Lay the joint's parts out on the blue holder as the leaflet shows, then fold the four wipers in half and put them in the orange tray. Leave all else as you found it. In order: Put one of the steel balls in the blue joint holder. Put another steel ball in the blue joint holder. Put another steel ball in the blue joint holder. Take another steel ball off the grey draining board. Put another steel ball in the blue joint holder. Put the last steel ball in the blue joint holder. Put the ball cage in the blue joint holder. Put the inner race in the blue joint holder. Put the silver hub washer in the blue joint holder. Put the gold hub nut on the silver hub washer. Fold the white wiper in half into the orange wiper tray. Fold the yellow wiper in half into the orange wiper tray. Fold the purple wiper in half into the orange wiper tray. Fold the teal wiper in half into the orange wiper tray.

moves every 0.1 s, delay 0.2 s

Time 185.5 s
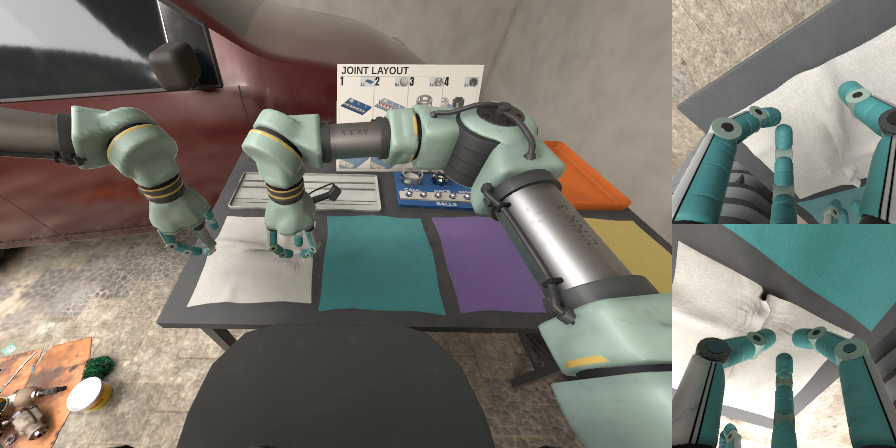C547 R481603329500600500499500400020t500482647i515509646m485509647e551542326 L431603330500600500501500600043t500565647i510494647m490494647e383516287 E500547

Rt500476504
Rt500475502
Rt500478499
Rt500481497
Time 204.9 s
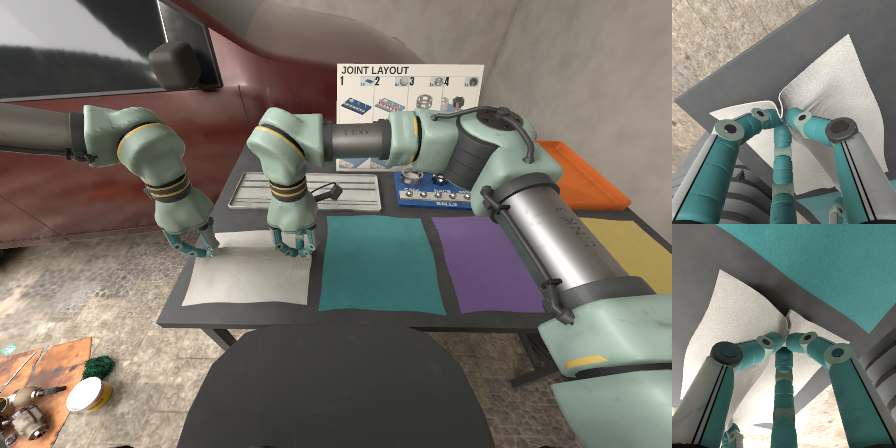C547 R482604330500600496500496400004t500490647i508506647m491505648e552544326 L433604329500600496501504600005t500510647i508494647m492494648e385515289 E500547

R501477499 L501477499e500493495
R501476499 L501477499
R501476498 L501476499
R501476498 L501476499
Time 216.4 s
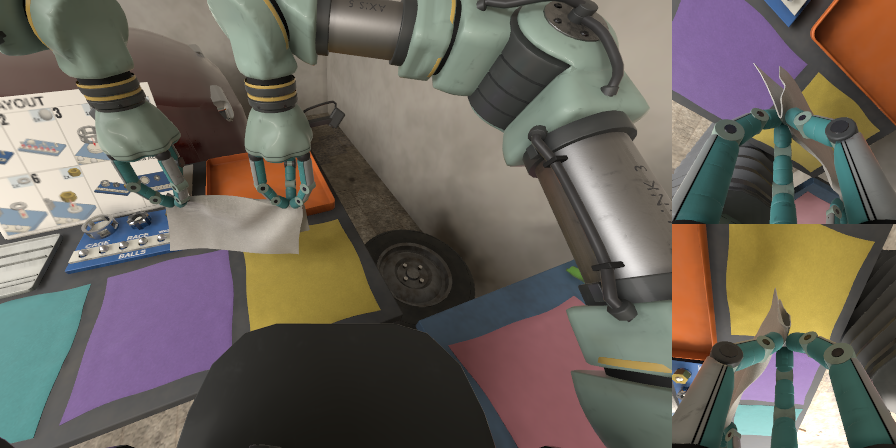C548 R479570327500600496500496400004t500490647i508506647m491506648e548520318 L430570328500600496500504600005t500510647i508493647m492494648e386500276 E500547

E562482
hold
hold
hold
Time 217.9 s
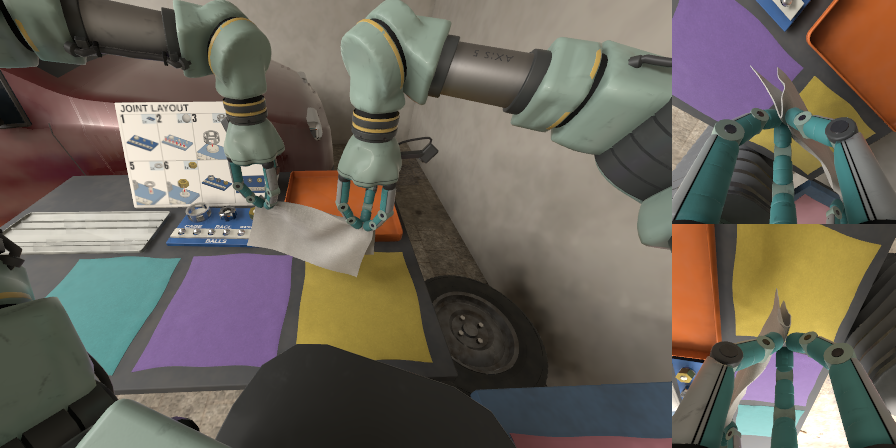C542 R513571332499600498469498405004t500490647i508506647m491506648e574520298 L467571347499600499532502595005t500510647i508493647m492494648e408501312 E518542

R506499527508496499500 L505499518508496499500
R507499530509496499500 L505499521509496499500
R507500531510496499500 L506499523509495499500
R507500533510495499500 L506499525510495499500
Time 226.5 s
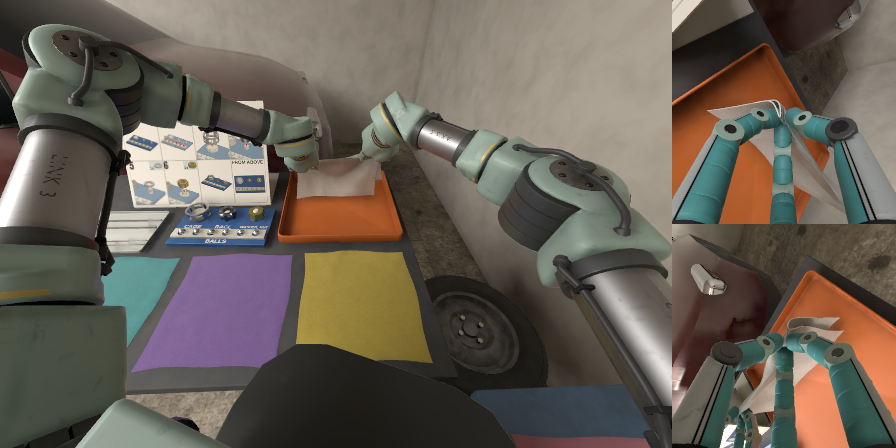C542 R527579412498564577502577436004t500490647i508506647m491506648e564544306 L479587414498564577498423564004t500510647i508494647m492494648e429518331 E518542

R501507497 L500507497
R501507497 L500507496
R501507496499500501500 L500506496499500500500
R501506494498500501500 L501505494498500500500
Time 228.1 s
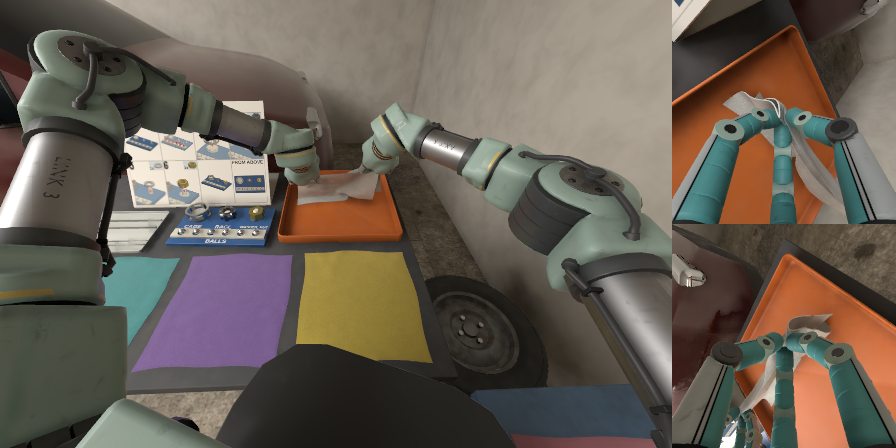C542 R527587406498571571502571429004t500490647i508506647m491506648e568545305 L479595407498571571498429571004t500510647i508494647m492494648e428519331 E518542

hold
hold
hold
hold
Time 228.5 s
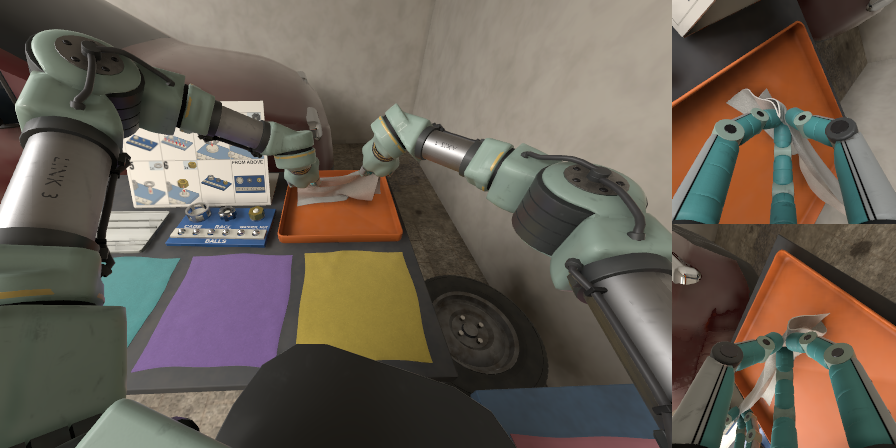C542 R527588404498572569502570428004t500490647i508506647m491506648e569545305 L479596405498572570498430572004t500510647i508494647m492494648e428519331 E518542

hold
hold
hold
R501496498 L501496499
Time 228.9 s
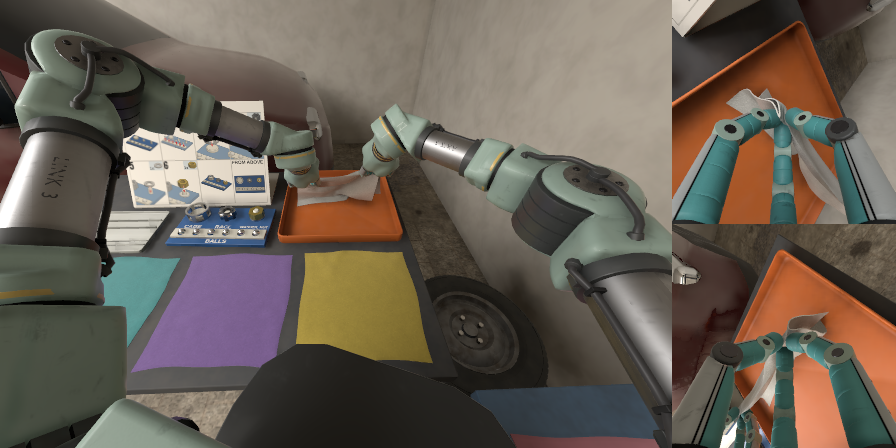C542 R527588404498572569502569428004t500490647i508506647m491506648e569545305 L479596405498572569498431572004t500510647i508494647m492494648e428519331 E518542

R501493499501500500500 L501493501501500500500
R500489500502500500500 L501489502502500500500
R500486501503500500500 L501486504503500500500e500502501
R500483503504500500500 L500483505504500500500e501501501
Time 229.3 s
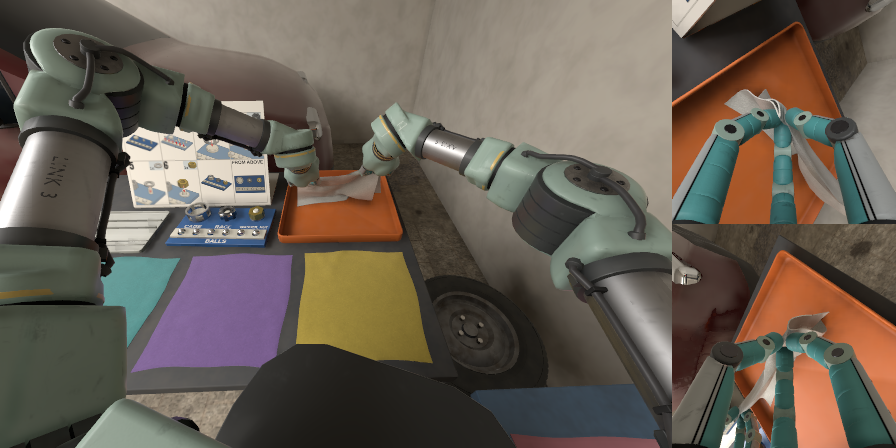C542 R527587405498572570502570428004t500490647i508506647m491506648e569545305 L479595405498572570498430572004t500510647i508494647m492494648e428519331 E518542

R500482505505500500500 L500483508505500500500
R500483507506500500500 L500484510506500500500
R500485509507500500500 L500487512507500500500
R500489511507500500500 L501490515508500500500
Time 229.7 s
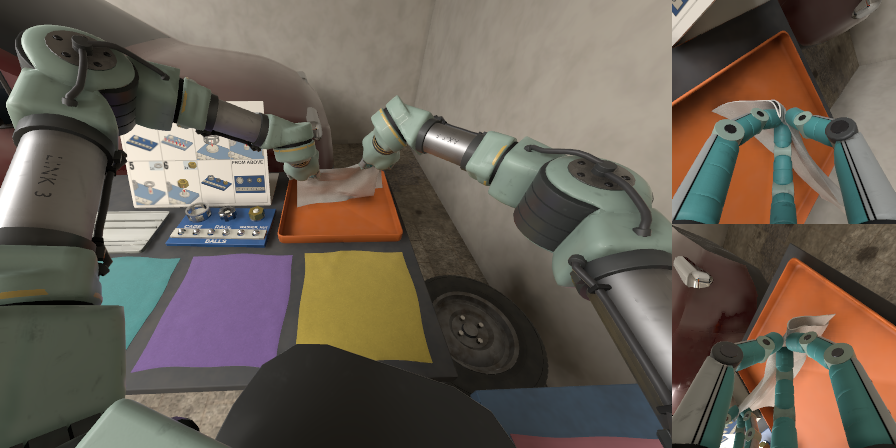C542 R527582406498569573502573431004t500490647i508506647m491506648e569543305 L479590408498568573498427568004t500510647i508494647m492494648e427518331 E518542

R499491514508499500500 L500493517508500500500
R500494514508500500500 L500495517508500500500
R500495513508500500500 L500496515507500501500
R500496511507500500500 L500497512506500501500
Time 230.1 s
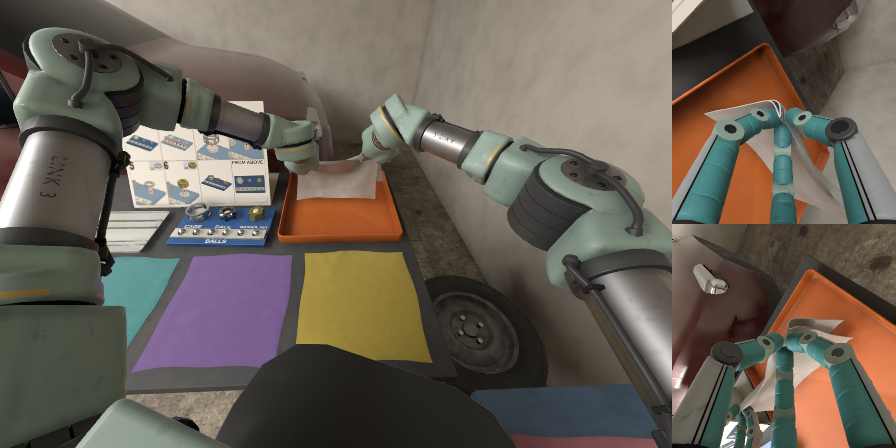C542 R527579411497562578502578438004t500490647i508506647m491506648e567543305 L479588414498562578498422562004t500510647i508494647m492494648e428519331 E518542

R500497508505500500500 L500497509505500500500
R501498504503500500500 L500498505503500500500
R501498500502500500500
hold
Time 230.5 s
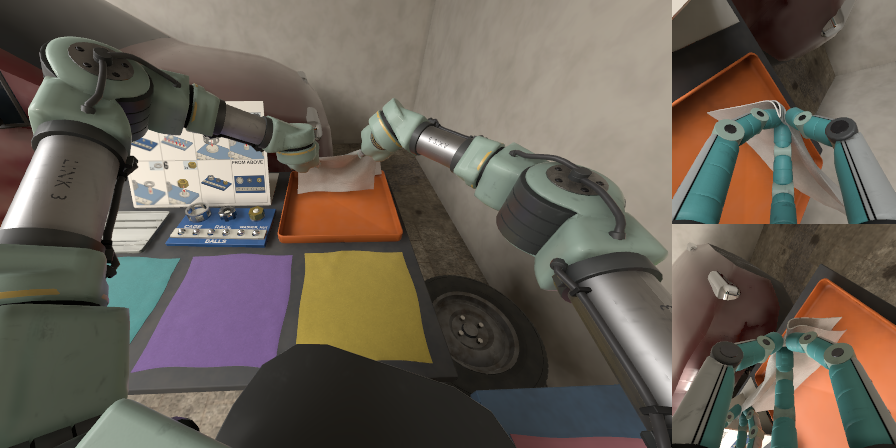C542 R527578415498557582502582443004t500490647i508506647m491506648e565546306 L479587418498557582498418557004t500510647i508494647m492494648e429521332 E518542

hold
R501499498 L501498498
hold
hold
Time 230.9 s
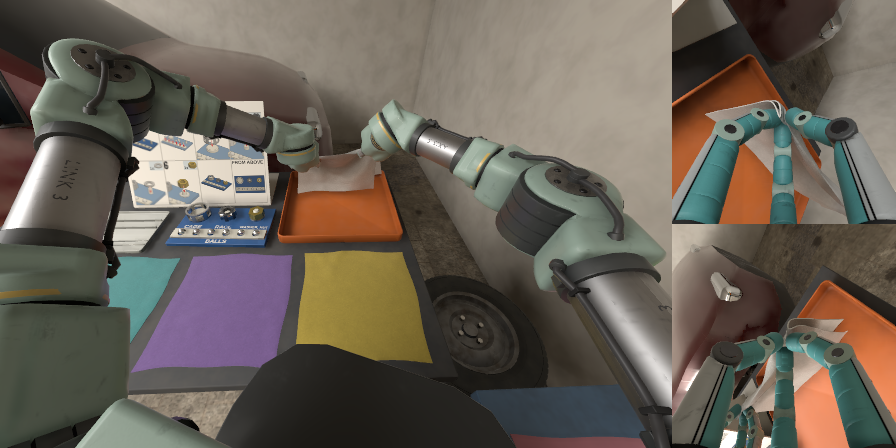C542 R527578416498556583502583444004t500490647i508506647m491506648e565546306 L479587419498556583499417556004t500510647i508494647m492494648e429521332 E518542

hold
hold
hold
hold
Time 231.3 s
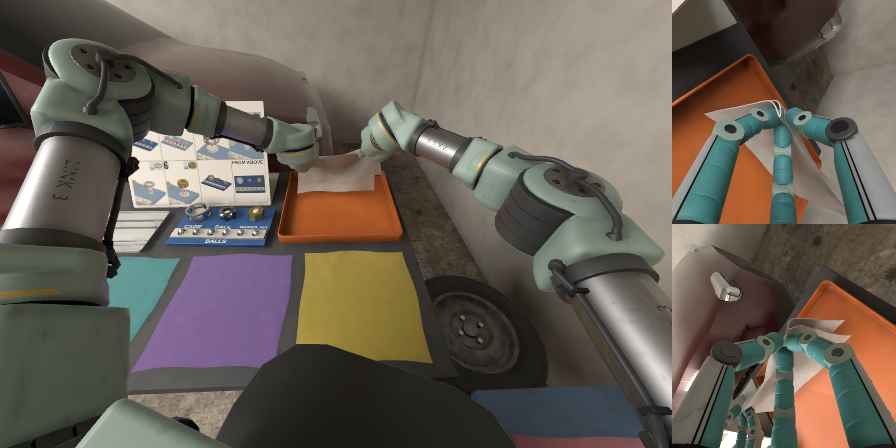C542 R527578416498556583502583444004t500490647i508506647m491506648e564546306 L479587419498556583498417556004t500510647i508494647m492494648e429521332 E518542

R501500497 L501500498
R501501497 L501502497
R501504496499500501500 L501505496499500500500
R501506496498500501500 L500507495
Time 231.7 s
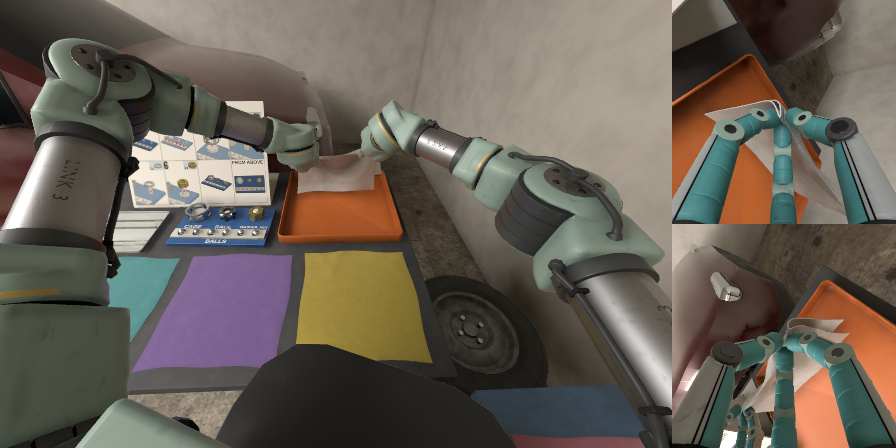C542 R527578416498556583502583444004t500490647i508506647m491506648e564546306 L479587419498556583498417556004t500510647i508494647m492494648e429521332 E518542

R501506494 L500507493498500500500
R501505492497500500500 L500505491497500500500
R501504490497500500500 L501503489497500500500
R500502489496500500500 L501501488496500500500
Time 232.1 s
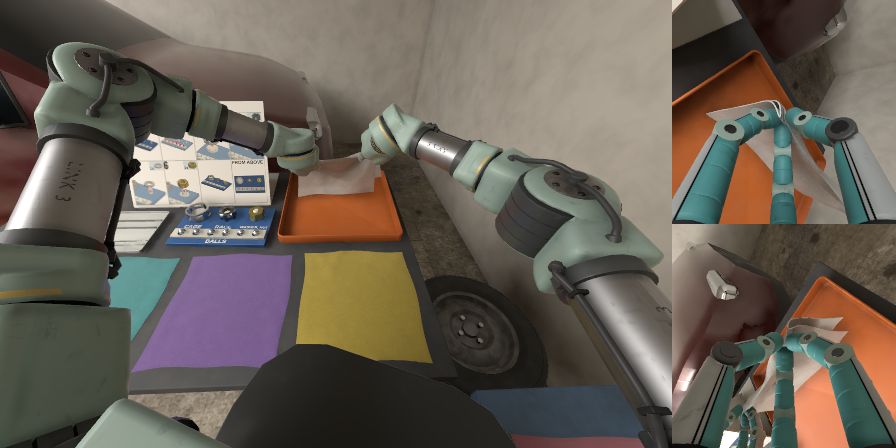C542 R527580415497557582501582443004t500490647i508506647m491506648e565547306 L479590417498558582498418558004t500510647i508494647m492494648e429522333 E518542

R501501488496500500500 L501501487496500500500
R501500488495500500500 L501500487496500500500
R501500488495500500500 L501500487496500500500
R501500487495500500500 L501500487495500500500
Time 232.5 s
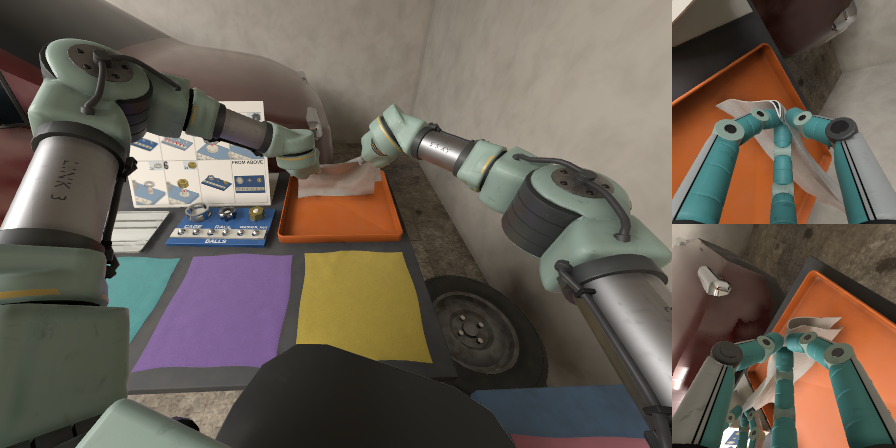C542 R527582412497561579502579439004t500490647i508506647m491506648e567546306 L479591414498561579498421561004t500510647i508494647m492494648e429521332 E518542

R501500487495500500500 L500500487495500500500
R501500487496500499500 L501500487495500500500
R501500488496500500500 L501500487496500500500
R500501489496500500500 L501500487496500500500
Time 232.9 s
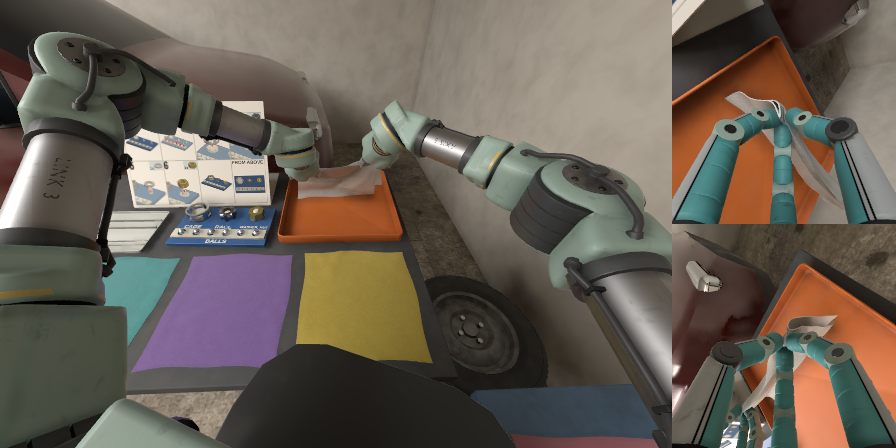C542 R527582408497565576502576435004t500491647i508506647m491506648e568545305 L479592410498565576498424565004t500510647i508493647m492494648e428520331 E518542

R501500490496500500500 L500500489
R501500492 L501500491497500500500e499503501
R501499494498500500500
L501499496
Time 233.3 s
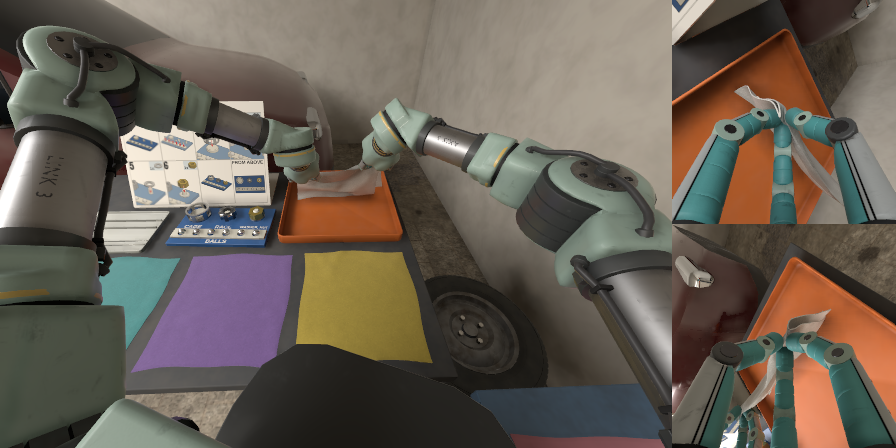C542 R527583405498569573502573431004t500491647i508506647m491506648e570543305 L479592406498568573498427568004t500510647i508494647m492494648e427518331 E518542

hold
hold
hold
hold
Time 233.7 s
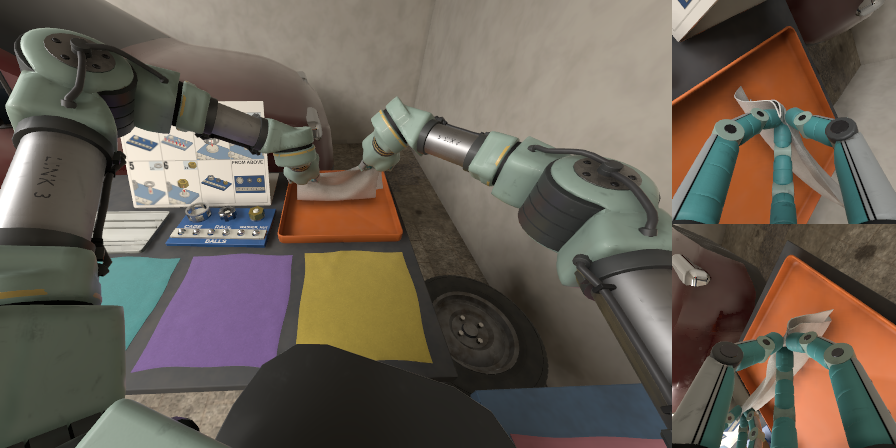C542 R527583405498570572502572430004t500491647i508506647m491506648e570543305 L480593405498570572498428570004t500510647i508494647m492494648e426519331 E518542

hold
hold
hold
hold
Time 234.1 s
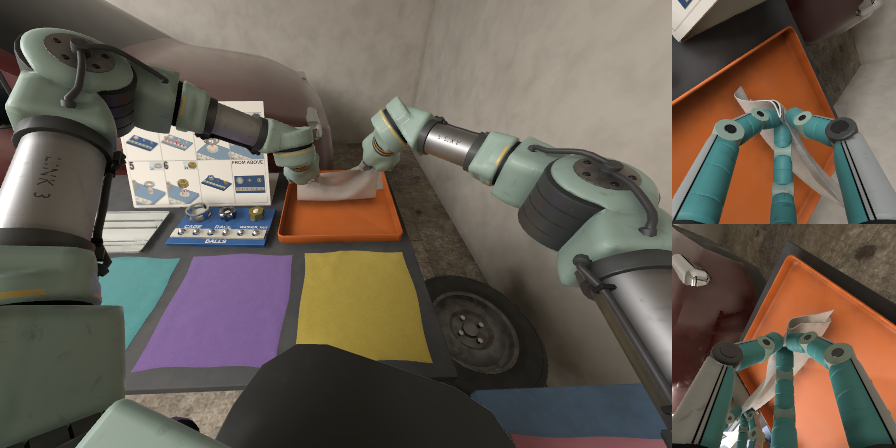C542 R527583405498570572502572430004t500491647i508506647m491506648e570543305 L479593405498570572498428569004t500510647i508494647m492494648e426519331 E518542

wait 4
R501501498
R501503498 L500499498499500500500
R501506498499500500500 L500500497
R501508499 L500501496498500500500
R501510499498500500500 L501501496498500500500
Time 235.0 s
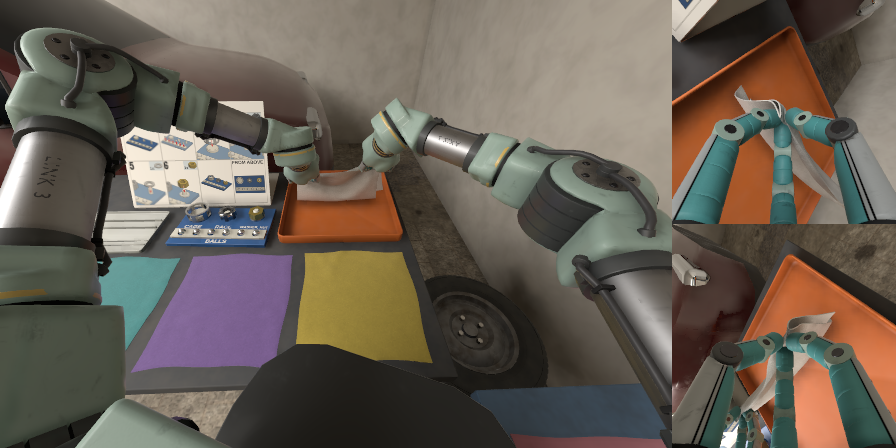C542 R527584404498570572502572430004t500491647i508506647m491506648e570543305 L479593405498570571498429570004t500510647i508494647m492494648e426519331 E518542

R500511499498500500500 L501502496498500500500
R500512499497500500500 L501502496498499500500
R500513499 L501502496498499500500
R501512499498500499500 L500501496498500500500
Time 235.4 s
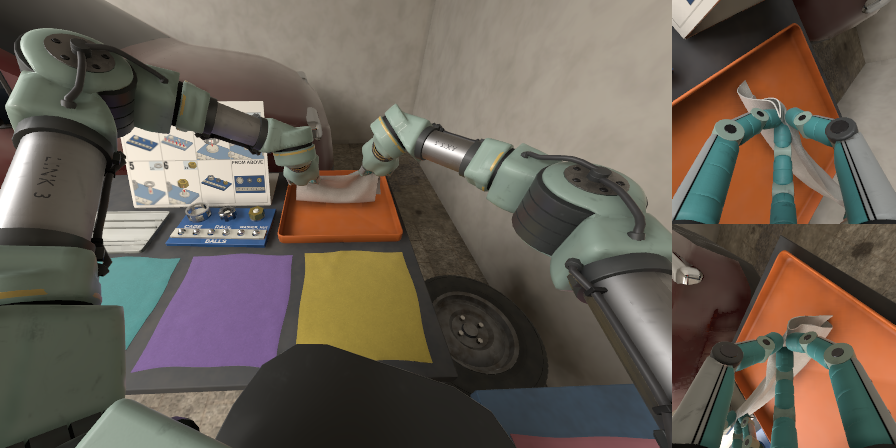C542 R527588405498571570502570429004t500491647i508506647m491506648e569545305 L479594404498572570498430572004t500510647i508494647m492494648e426519331 E518542

R501511498498500499500 L500501496498500500500
R501508498 L500501496498500500500
R501506498 L501500496
R501504498 L501500497499500500500
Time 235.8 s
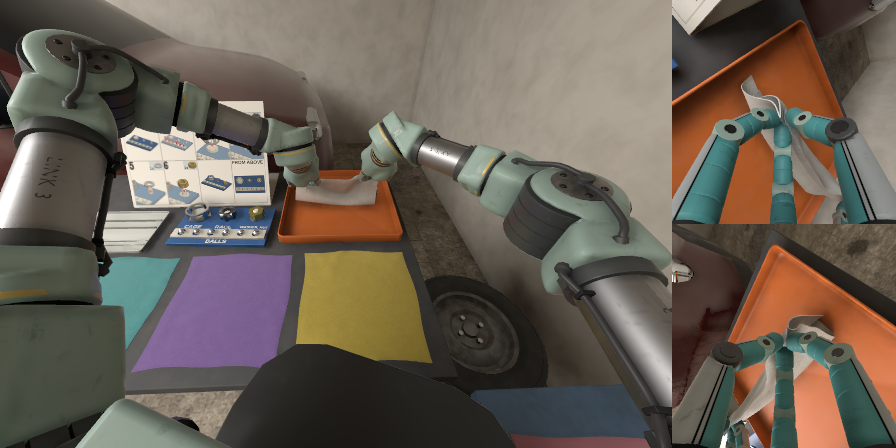C542 R527592405498573568502568427004t500491647i508506647m491506648e567547306 L479595403498573568498432573004t500510647i508494647m492494648e426519331 E518542

hold
hold
hold
R500498498
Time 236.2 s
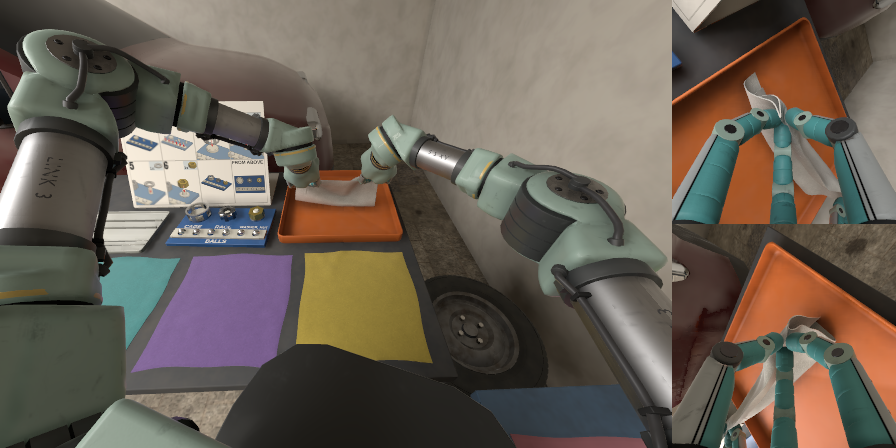C542 R527594405498574568502568426004t500491647i508506647m491506648e567549306 L480595403498574567498433574004t500510647i508494647m492494648e427519331 E518542

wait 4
R500500498499500500500 L499498499
R498501498 L498497498499500500500
R497503497 L496497498
R496504497499500500500 L496497498
R495505496498500500500 L495497499499500500500
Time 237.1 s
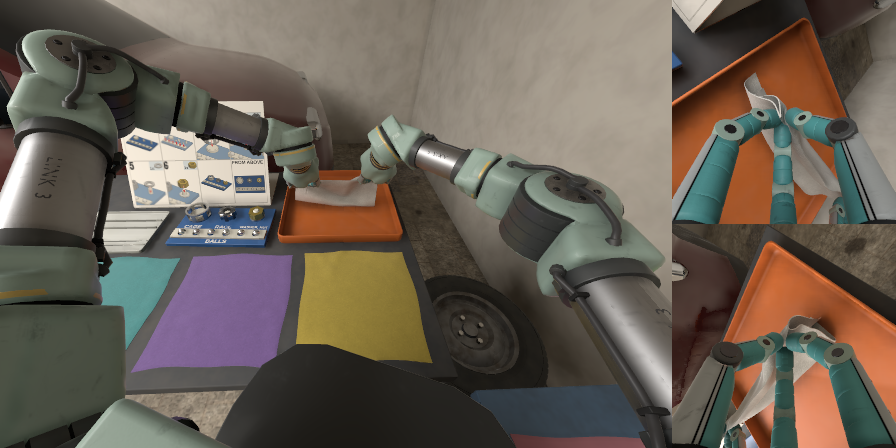C542 R527595405498574567502567426004t500491647i508506647m491506648e566549306 L479595403498574567498433574004t500510647i508494647m492494648e426519331 E518542

R494505496498500501500 L495497499
R494505497498500501500 L494496499498500500500
R495504497 L494497498
R496503497499500500500 L495497498
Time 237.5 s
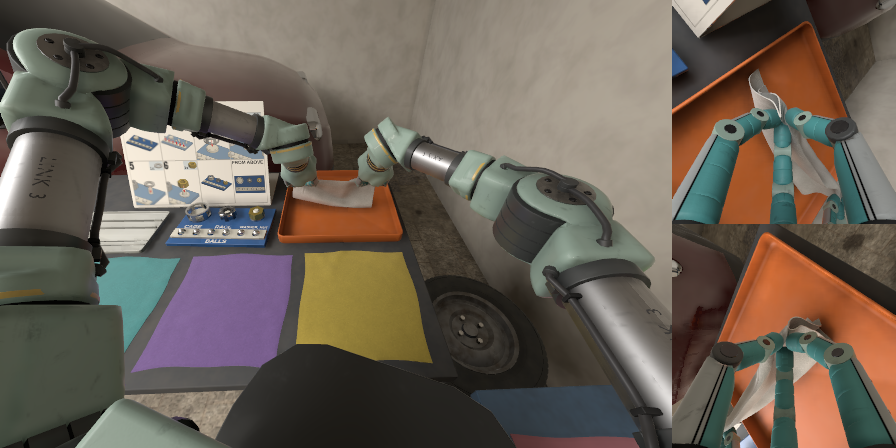C542 R525597404498576566502566424004t500491647i508506647m491506648e565550306 L478595403498575566498434575004t500510647i508494647m492494648e425519330 E518542

R497503497499500500500 L496497498499500500500
R498501497
hold
hold
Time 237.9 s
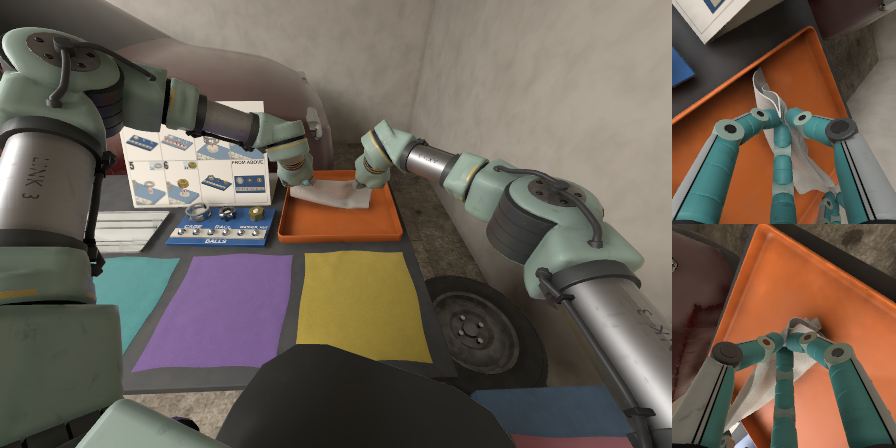C542 R523598404498576564502565424004t500491647i508506647m491506648e563550306 L476595403498576565498435576004t500510647i508493647m492494648e423518330 E518542

hold
hold
hold
hold
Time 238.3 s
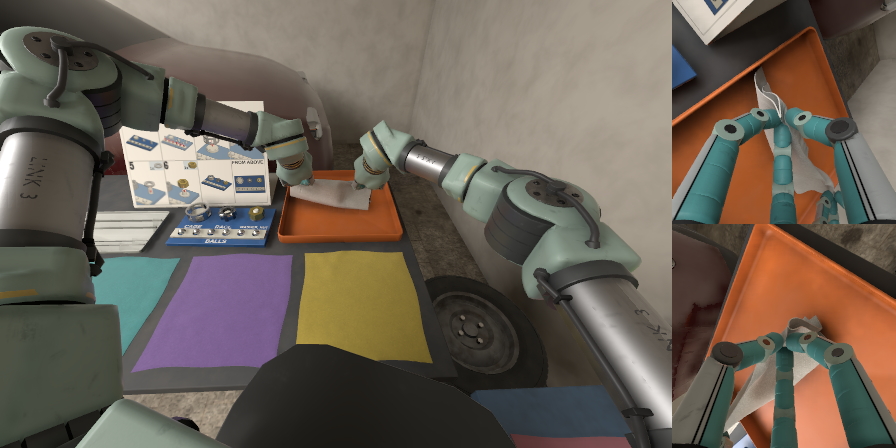C542 R523599404498577564502564423004t500491647i508506647m491506648e563551306 L475594402498577564497436577004t500510647i508493647m492494648e423518329 E518542

hold
R501500496499500500500 L501500497499500500500
R502501495498500500500 L502501495
R503502493497500500500 L503502493497500500500
R503502491497500500500 L503503491497500500500
R504502490496500500500 L503505490496501500500
R504503489495500500500 L504506489495501500500
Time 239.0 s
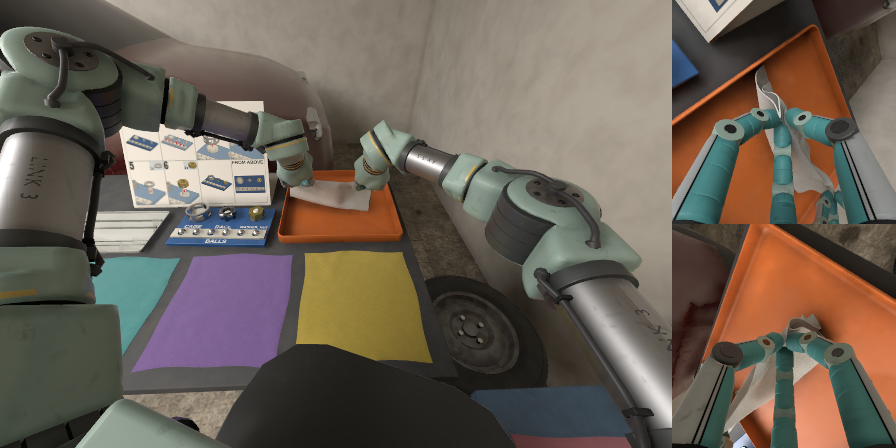C542 R523600403498578563502563422004t500491647i508506647m491506648e563551306 L476595402498578563497437577004t500510647i508493647m492494648e423518329 E518542

R505504488495500499500 L504507488494500500500
R505505486494500499500 L505507486494500500500
R505505486494500500500 L505508486494500500500
R505504487494500500500 L505507487494500500500
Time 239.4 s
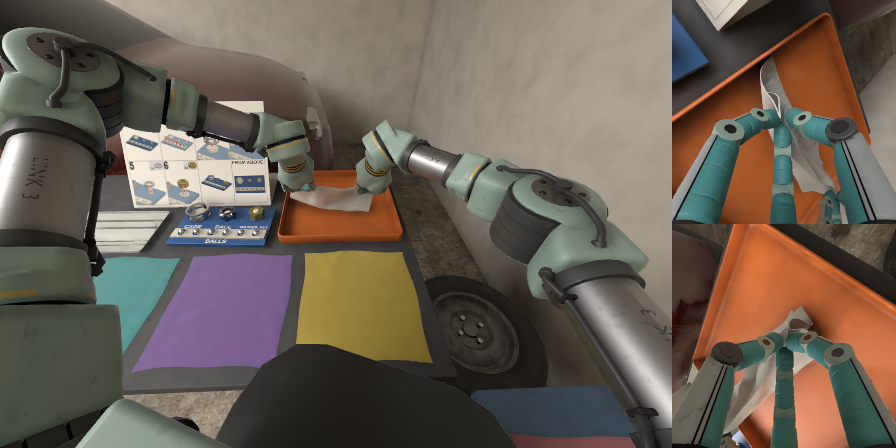C542 R524601401498581559502559419004t500491647i508506647m491506648e564550306 L476597399499580560498440580004t500510647i508493647m492494648e424519330 E518542

R504504489495500500500 L504506489495500500500
R503503490496500500500 L503505490496500500500
R503502491497500500500 L502504491496500500500
R502501492497500500500 L502503492
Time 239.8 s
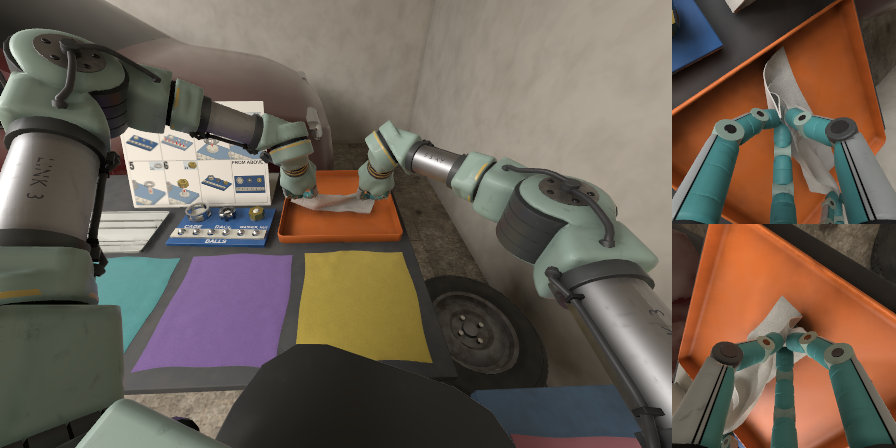C542 R525603397498584554502554416004t500491647i508506647m491506648e566550306 L478600395498584554498446584004t500510647i508493647m492494648e425519330 E518542

hold
hold
R501499498 L501499498
R501499498
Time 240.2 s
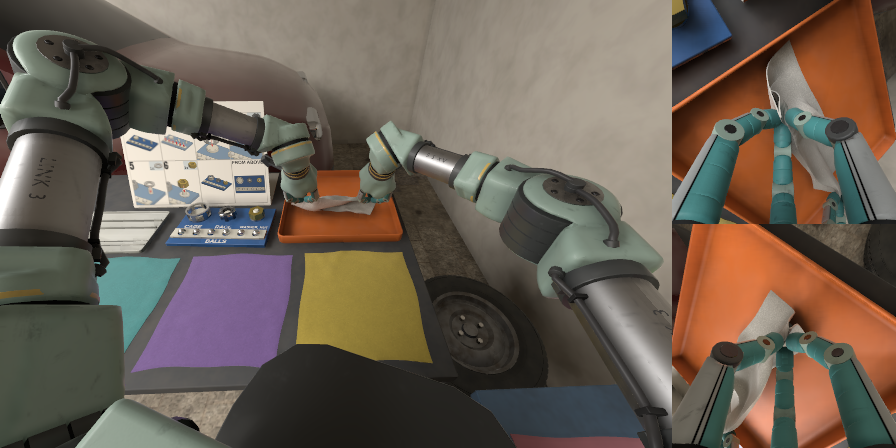C542 R526604394498587550502550413004t500491647i508506647m491506648e567549306 L479602392498586550498450586004t500510647i508493647m492494648e425519330 E518542

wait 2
R501500497499500500500 L501500497498500500500
R502501495498500500500 L501502495497500500500
R502503493496500500500 L502504493495500500500
R503504492494500500500 L502505492494500499500
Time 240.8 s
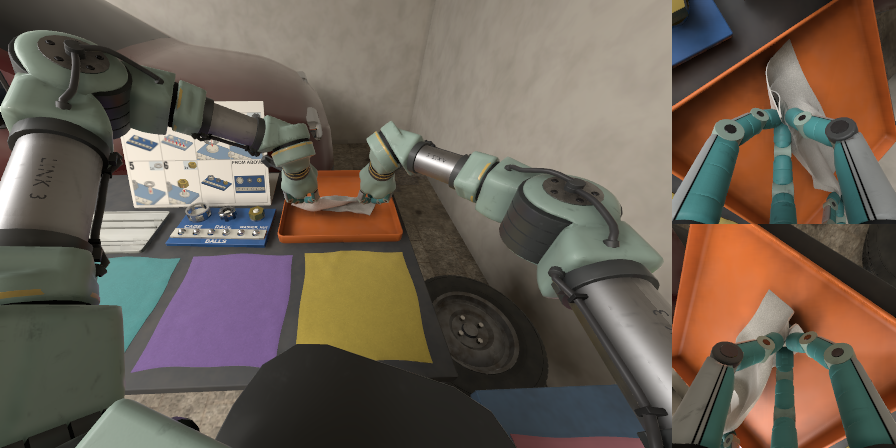C542 R526605394498587550502550413004t500491647i508506647m491506648e567549306 L479602392498587550498450587004t500510647i508493647m492494648e425519330 E518542

R503506491493500499500 L502507490493500499500
R503507489491500499500 L502509489492500499500
R503508488490500499500 L503511488490500500500
R504509488489500500500 L503512487489500500500
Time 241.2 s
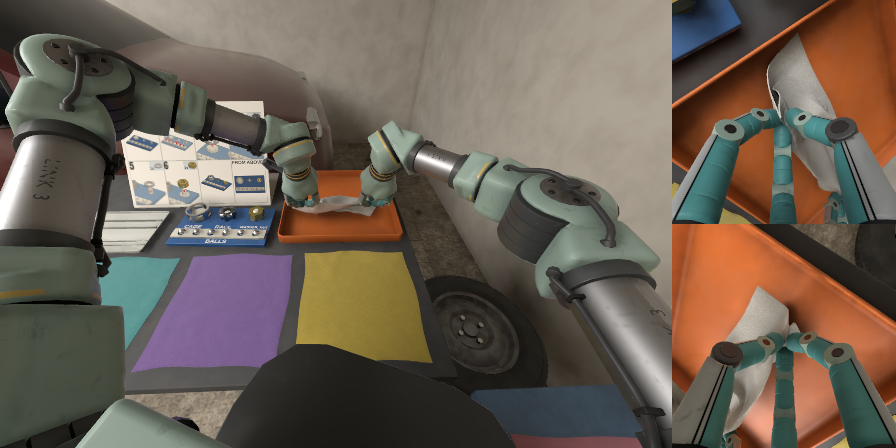C542 R527606392499590544502544410004t500491647i508506647m492506648e566550306 L479605389499590544497456590004t500510647i508493647m492494648e425520331 E518542

R504509489489500500500 L503512488489500500500
R504509490490500500500 L503511490489500500500
R502507492491500500500 L503509492490500500500
R502506493492500499500 L503508493492500499500
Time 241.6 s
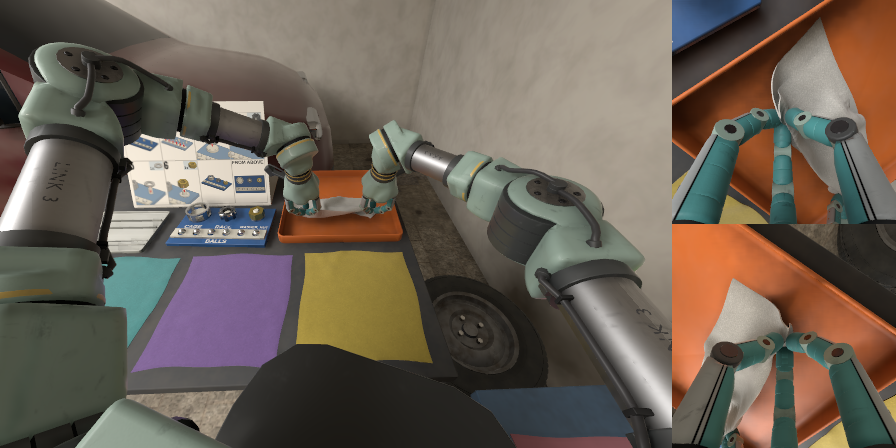C542 R528610388499594533503533406004t500491647i508506647m492506648e563550306 L480609386499594533497467594004t500510647i508493647m492494648e427522332 E518542

R501505494494500500500 L502506494494500499500
R502504494495500500500 L501504495495500500500
L501502496497500500500
hold
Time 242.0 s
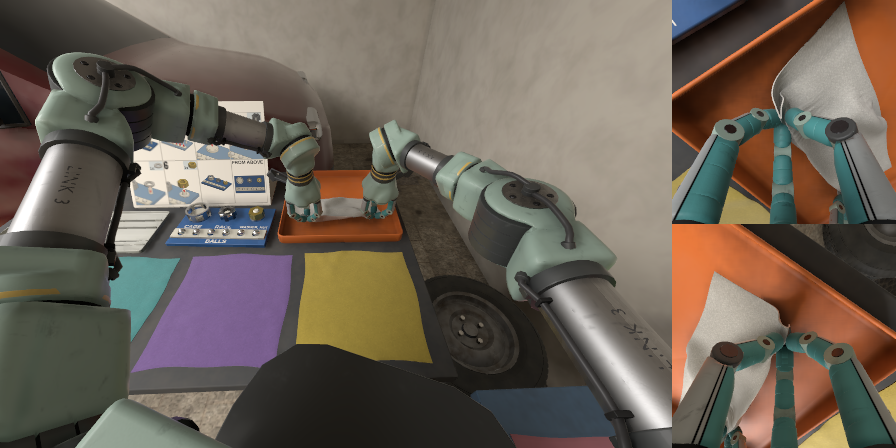C542 R528613386499597524503524403004t500491647i508506647m492506648e557552307 L481612383500597524497476597004t500510647i508493647m492494648e428525333 E518542

hold
hold
hold
Rt500491498i505501499m495502499
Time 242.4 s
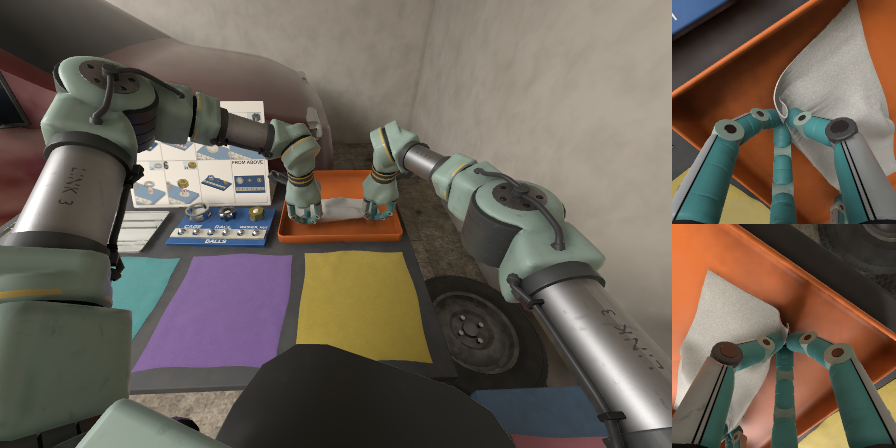C542 R529614386499598521503521402004t500491647i508506647m492506648e555552307 L481614382500598520497480598004t500510647i508493647m492494648e428525334 E518542

hold
Rt500489499
Rt500484501
Rt500482502i501501500
Rt500482501
